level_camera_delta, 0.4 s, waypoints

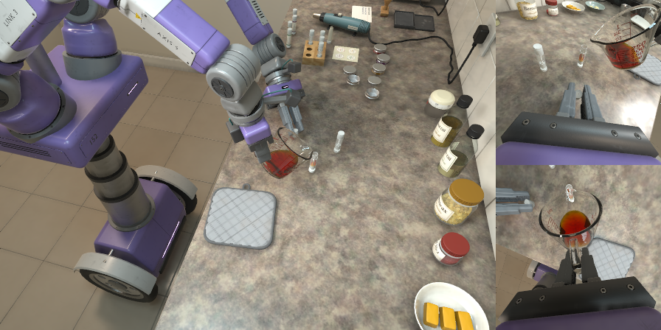R 16 544 479, 21 97 8, 33 0 -94, 16. L 107 619 624, 28 53 -80, -94 0 -33, 16. Camera 664, -2 77 63, 100 3 0

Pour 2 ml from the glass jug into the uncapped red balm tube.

R512492504496500511484 L500500500500500500495
